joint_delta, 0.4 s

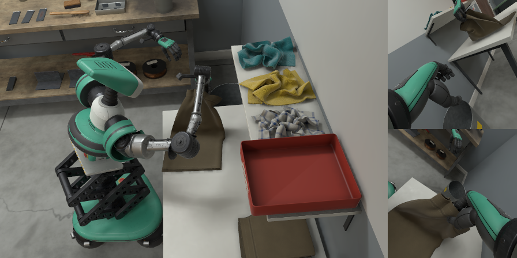R joints 135 51 -83 97 115 -86 -12, 531 -146 995, -6 -13 -99, 45 88 -15, 0, tips 14 35 125, 20 51 126, 4 51 126, -12 48 122, -28 49 110. L joints 108 66 -86 61 155 -79 -85, 622 356 854, 15 -47 -87, -26 83 -50, 57, tips 15 -11 124, 21 -83 125, 4 -83 125, -13 -84 122, -27 -85 109. Torso joints 84. Base. Camera -88 -1330 2241, 29 60 -74, 87 -49 -6

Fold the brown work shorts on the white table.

R500658536573558517440499t503522492i500487494m501493496r500499499l500500500 L501501500501499500501501t500500500i500500500m500499500r500500500 B500500500
